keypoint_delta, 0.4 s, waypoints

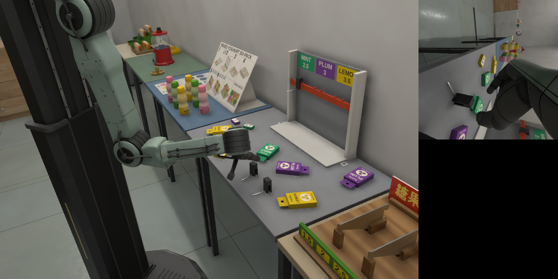R 80 624 992, 59 67 46, -62 0 79, 29, tips 19 23 149, 19 90 150, 8 53 89, -14 49 80. Base. Camera 715, -5 48 87, 100 10 0

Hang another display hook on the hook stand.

R505515501496500505501500497t500502500i500499500m500500500r500500499 B500500500
